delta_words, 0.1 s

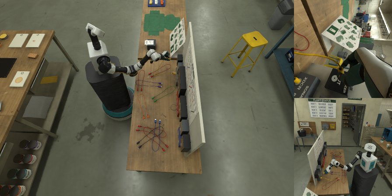R 172 1323 1175, 76 64 -5, 6 0 100, 4, tips 16 33 124, 16 59 125, 7 45 62, -10 44 55, -22 42 50. Base. Camera 1562, -4 88 47, 100 5 0

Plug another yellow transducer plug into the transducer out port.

R right 0 tipaway 0 close 4t501515495i503484494m500500500r500500500l500500500 B500500500
